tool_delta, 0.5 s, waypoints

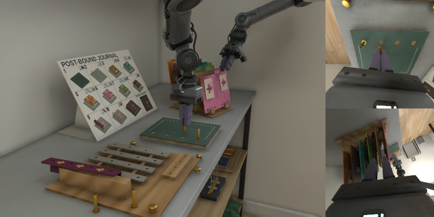R 291 223 1374, -42 63 -65, 71 -21 -67, 19. L 75 332 928, -1 100 0, -83 0 55, 6. Base. Camera 1220, 0 29 96, 100 1 0

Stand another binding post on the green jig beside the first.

R500500500500500500500 L511500512500500500494 B500500500
